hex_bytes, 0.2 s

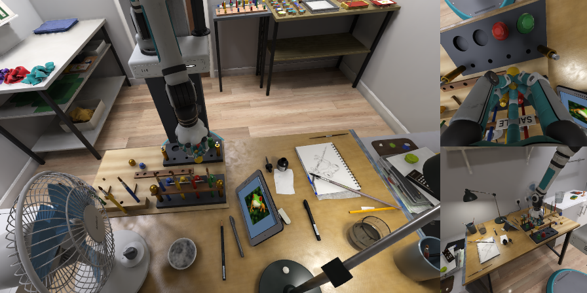R -126 565 463, 0 100 0, 42 0 -91, 10, tips 0 -14 146, 13 -4 146, 8 10 147, -8 10 147, -13 -4 146. Base. Camera 668, -5 76 65, 100 7 0

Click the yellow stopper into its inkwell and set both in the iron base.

7326197FA8007FB858EE4800800800800800800800800800800800800800800800800800800
